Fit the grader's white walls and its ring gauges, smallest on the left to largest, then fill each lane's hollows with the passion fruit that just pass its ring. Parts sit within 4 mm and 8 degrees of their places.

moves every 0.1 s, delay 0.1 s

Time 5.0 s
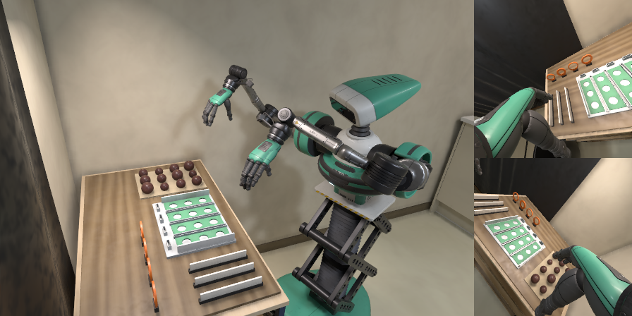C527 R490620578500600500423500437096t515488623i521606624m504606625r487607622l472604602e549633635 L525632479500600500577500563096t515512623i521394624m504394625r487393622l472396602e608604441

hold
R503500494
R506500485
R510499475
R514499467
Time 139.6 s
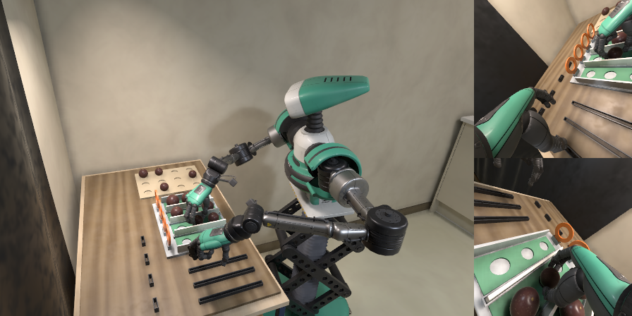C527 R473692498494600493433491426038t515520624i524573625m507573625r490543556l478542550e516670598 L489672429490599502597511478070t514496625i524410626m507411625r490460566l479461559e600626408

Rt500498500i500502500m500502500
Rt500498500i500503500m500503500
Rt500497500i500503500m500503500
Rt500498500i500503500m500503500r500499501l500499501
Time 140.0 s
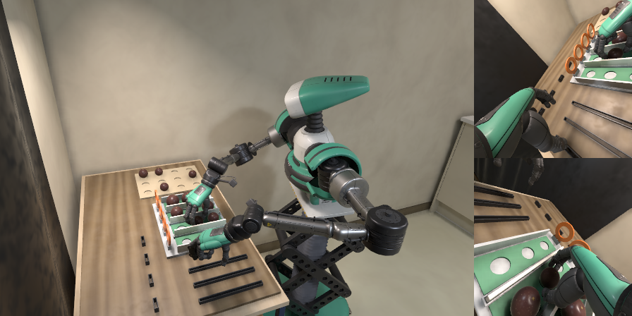C527 R473693498494600493433491426043t515517624i524575625m507575625r490543556l478542550e516670598 L489672429490599502597511478070t515496625i524410626m507411625r490460566l479461559e600626408

Rr500497503l501497503
R500493501t500496500i500505500m500505500r500498506l500499504
R498482503t500494500i500506500m500506500l501498504
R491474511500503500500r500500503l501499505
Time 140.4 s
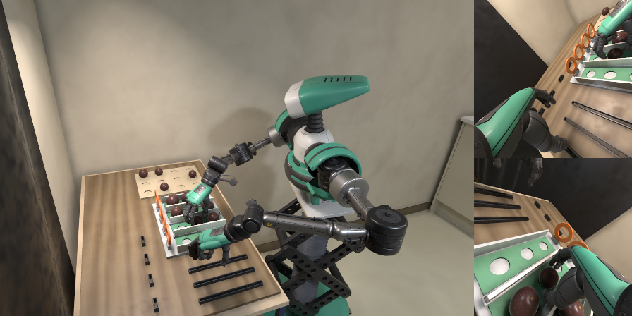C527 R473690498494600493433491426052t515514624i524580625m507580625r490540560l478540554e516670598 L489672429490599502597511478070t514496625i524410626m507411625r490460566l479461559e600626408

R481472523500506500500i500503500r500500502
R473474533500508501500r500500502l500501503
R468481538500509501500r500500502l500500502
R466489540500510501500r500500502
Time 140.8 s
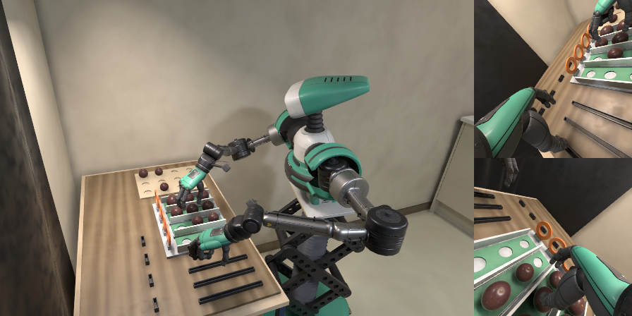C527 R464679509492599494426490433059t515510624i524584625m507584625r490540563l479539558e514665602 L489672429490599502597511478070t514496625i524410626m507411625r490460566l479461559e600626408

R466495540499511501500r500500502
R466499541499512501500e503494521
R465500541500512501500
R465499541500511502500
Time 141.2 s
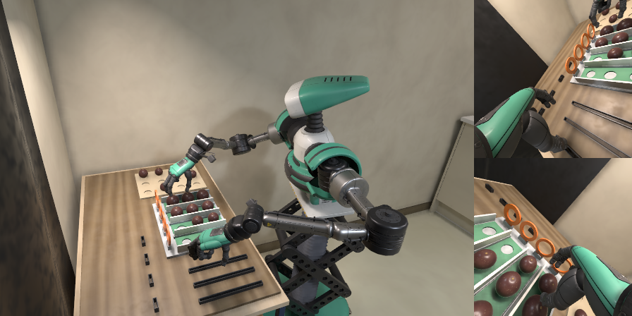C527 R449678527490599494416489446060t515510624i524584625m507584625r490540566l479539559e515663611 L489672429490599502597511478070t514496625i524410626m507411625r490460566l479461559e600626408

R465500541500511502500
R466500541500512501500
R466499541499512501500
R466499540499511502500
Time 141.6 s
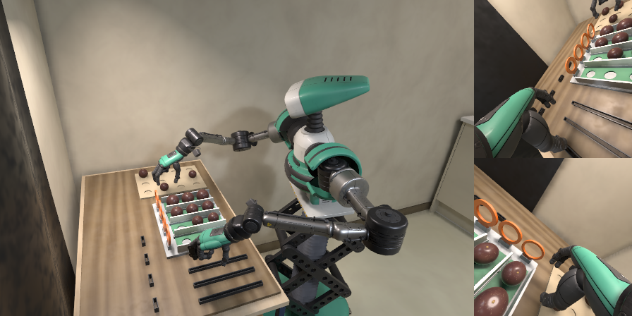C527 R434677545488599495409487462060t515510624i524584625m507584625r490540566l479539559e516661617 L489672429490599502597511478070t514496625i524410626m507411625r490460566l479461559e600626408

R465500541500511502500
R466500541500512502500
R466500541500512502500
R466500540500511501500
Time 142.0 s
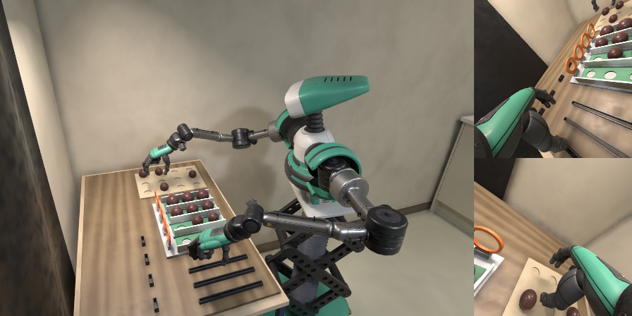C527 R420677563485599497404484478060t515510624i524584625m507584625r490540566l479539559e516659619 L489672429490599502597511478070t514496625i524410626m507411625r490460566l479461559e600626408

R465501540499510501500e493489498
R467504538499508501500e493489497
R470506535500505501500
R474506529500503501500
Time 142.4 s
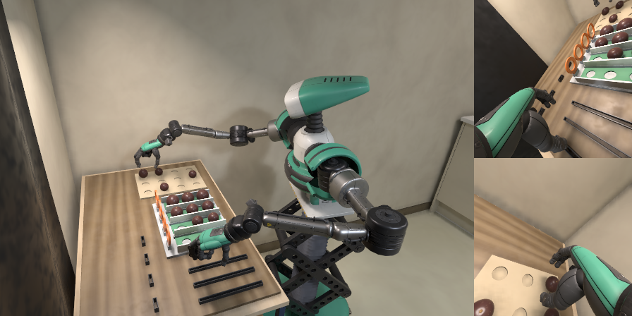C527 R407678579484599498402484490060t515509624i524584625m507584625r490540566l479539559e513654618 L489673429490599502597511478070t514496625i524410626m507411625r490460566l479461559e600626408

R479507524
R487506516
R494502506
R499500501501500501500
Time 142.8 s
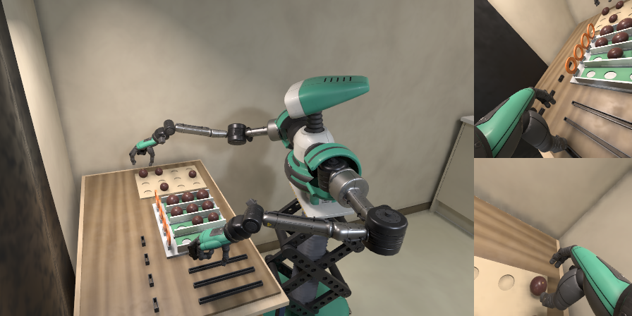C527 R398681590483599498402483493060t515509624i524584625m507584625r490540566l479539559e510651615 L489672429490599502597511478070t514496625i524410626m507411625r490460566l479461559e600626408

hold
hold
hold
R499509500
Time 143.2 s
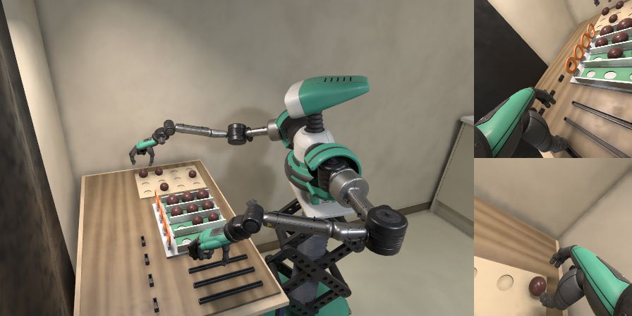C527 R397681590483598499402483493060t515509624i524584625m507584625r490540566l479539559e510651615 L489672429490599502597511478070t514496625i524410626m507411625r490460566l479461559e600626408

R499518500t500503500i500497500m500497500
R499523500t501504500i500498500m500499500
R500522500t501508500i499496500m500496500r500500498l500501498
R500520500t500504500i500496500m500496500r500500501l500501500
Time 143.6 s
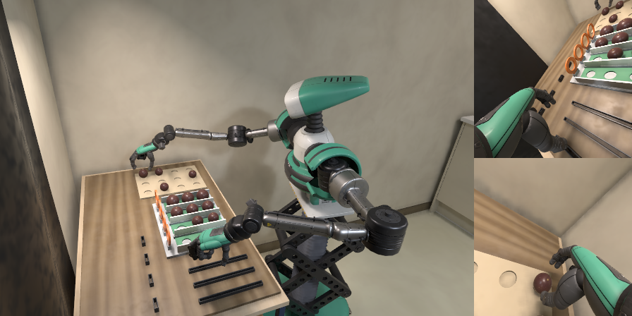C527 R397689590483598499402483493055t515512624i524582625m507582625r490540566l479539559e511653614 L489672429490599502597511478070t514496625i524410626m507411625r490460566l479461559e600626408

R500517500t500504500i500495500m500495500r500500501l500500501
R500509500t500503500i500495500m500495500
Rt500504500i500495500m500495500
Ri500495500m500495500
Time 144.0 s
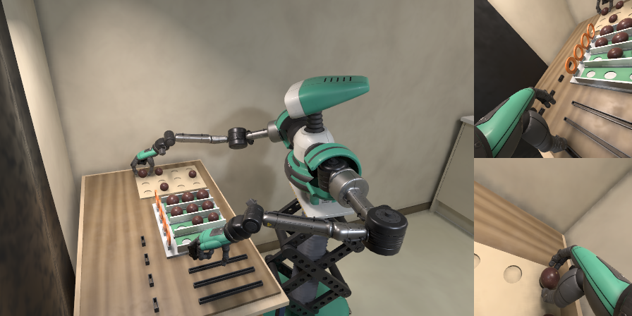C527 R397695590483598499402483493044t515517624i524576625m507576625r490540566l478539560e511655613 L489672429490599502597511478070t514496625i524410626m507411625r490460566l479461559e600626408

Rt500499500i500495500m500495500
Ri500495500m499500500
Rt500505500i500499500m500499500
Rt501511499m500498499r500500498l500501498
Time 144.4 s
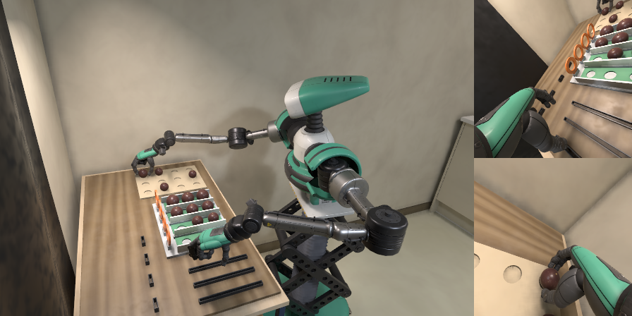C527 R397695590483598499402483493042t515516624i524572625m506573626r490540566l478539560e511655613 L489672429490599502597511478070t514496625i524410626m507411625r490460566l479461559e600626408

Rt501515498i499498499m500495498r500500497l501500497
R501498499t500508499m500496499l501501497
R504489494500499500500t500508499i499494499m500494499r500500497l501501497
R509478486500497500500m500494499r500500497
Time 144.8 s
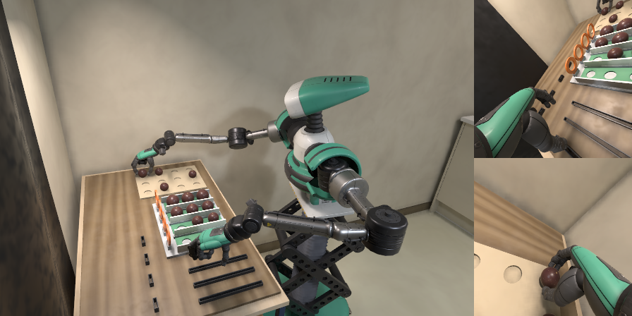C527 R397694590483598499402483493039t515520624i523573625m506574625r490540564l479539557e512655613 L489672429490599502597511478070t514496625i524410626m507411625r490460566l479461559e600626408

R517472475500494500500r500500497l500500498
R524470465500492500500t500509498r500500497l500500498
R526469462500491500500t500510498l500500498e502498508
R526469460500491500500t501511498m500494498r500501497l500501498e500495505
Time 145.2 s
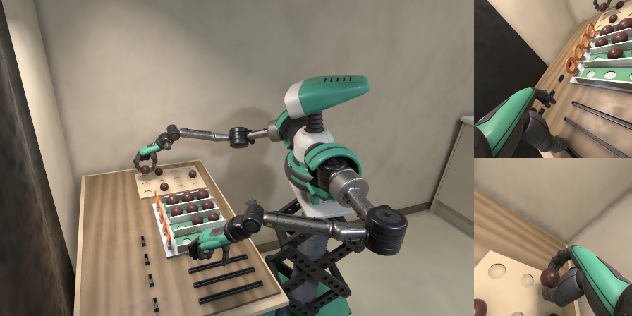C527 R405682578482598498403482484038t515519624i523572625m506573625r490540560l479540554e513656616 L489672429490599502597511478070t514496625i524410626m507411625r490460566l479461559e600626408

R527472459500490499500t501512498i500495499l500501498
R528476458499488499500
R529484456499486499500r499501499l500501498
R530490454500486499500
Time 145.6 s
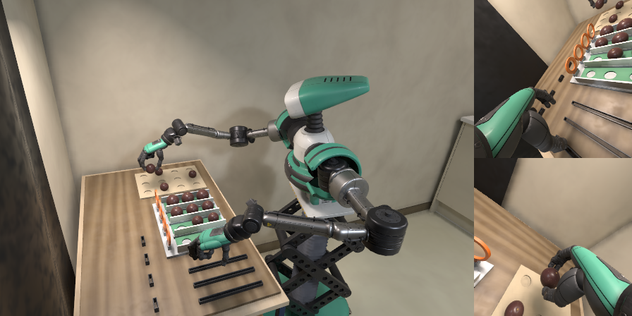C527 R416671560483598495407482468037t515520624i524572625m507572625r490541557l478541552e513655617 L489672429490599502597511478070t514496625i524410626m507411625r490460566l479461559e600626408

R530495453500485500500
R530498453500483500500r500501499
R530500454500483499500
R530499454499484499500
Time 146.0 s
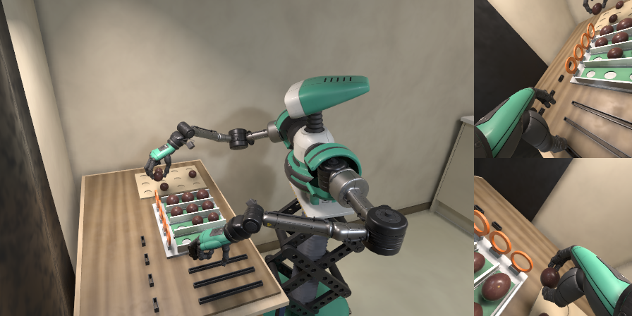C527 R429670539485598491417483447037t515520624i524572625m507572625r490542556l478542551e512657613 L489672429490599502597511478070t514496625i524410626m507411625r490460566l479461559e600626408

R530501454499485500500
R530503454500486500500e497502484
R528507457500489500500
R525510461500493500500
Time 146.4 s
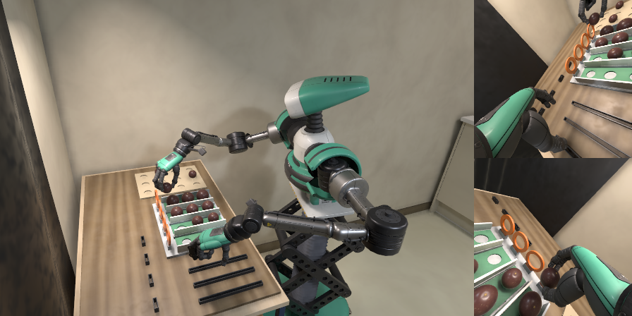C527 R442671519487599488430483431037t515520624i524572625m507572625r490542556l478542550e511658606 L489672429490599502597511478070t515496625i524410626m507411625r490460566l479461559e600626408

R524515464499496500500
R523517465
R522519466
R522519467
